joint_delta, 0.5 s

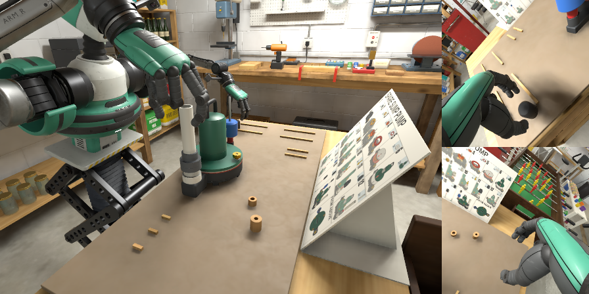R joints 120 64 -75 108 84 -88 48, 521 -243 1124, 1 9 -100, 100 -4 0, 62, tips 15 8 125, 23 85 126, 7 86 126, -10 40 66, -21 39 60. L joints 86 120 -83 130 97 -44 -8, 369 419 893, 0 0 -100, -96 27 0, 51, tips 15 -14 124, 23 -80 125, 6 -80 125, -10 -40 66, -22 -40 59. Torso joints 191. Base. Camera 757 -577 1254, -38 81 -43, 91 42 -3

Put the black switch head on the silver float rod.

R499579491411526526262501t500500500i500500500m500500500r500500500l500500500 L499499499499498501500500t500500500i500500500m500500500r500500499l500500500 T501 B500500500
